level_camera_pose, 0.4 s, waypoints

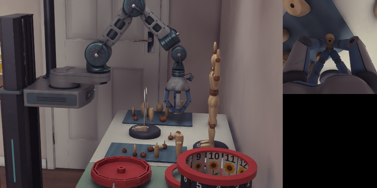R 172 568 1892, 0 100 0, 0 0 -100, 17, tips 0 -24 156, 23 0 157, 0 13 153, -13 0 153. Base. Camera 631, 0 25 97, 100 -1 0
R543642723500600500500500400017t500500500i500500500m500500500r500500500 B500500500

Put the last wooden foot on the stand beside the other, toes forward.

R541641706500600500470500405003t500506497i489500496r501500499
